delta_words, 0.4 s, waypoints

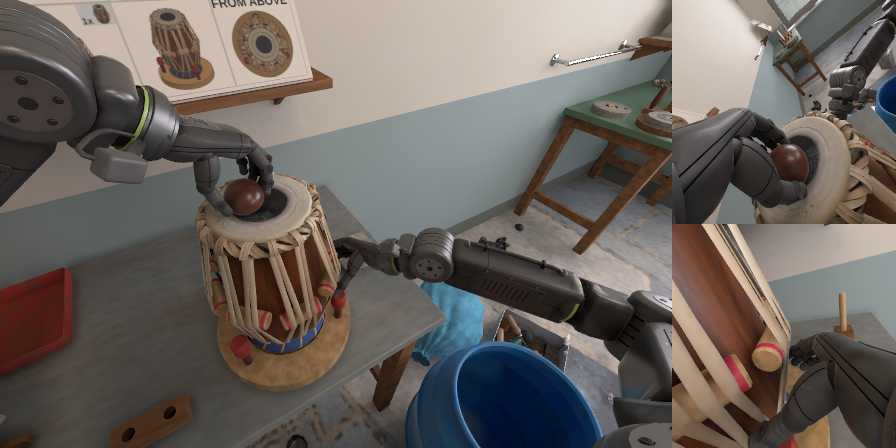R -19 441 339, -76 57 -30, -37 -1 93, 81, tips 13 -11 103, 18 89 104, 3 90 105, -10 90 102, -24 88 85. L -113 218 284, 10 99 9, -71 13 -69, 42, tips 12 -12 104, 18 -64 105, 3 -67 105, -11 -63 102, -23 -62 92. Base. Head -14 43. Camera 1289, 0 68 73, 100 0 0

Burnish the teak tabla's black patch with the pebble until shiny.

Rt500500500i500500500m500500500r500500500l500499501 L right 3 down 3 away 2 tipaway 0 close 15t503466490i499516496m501512497r501505499l500500500 B500500500
